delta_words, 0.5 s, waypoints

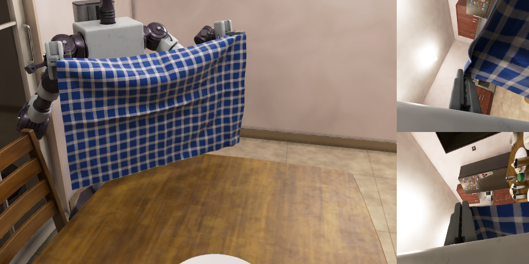R -401 342 1124, 25 -24 -94, 6 97 -23, 2. L 158 342 1442, 57 -24 -79, 14 97 -20, 2. Camera 813, 0 44 90, 100 0 0

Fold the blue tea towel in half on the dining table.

R right 0 tipaway 0 close 2 L right 0 tipaway 0 close 1
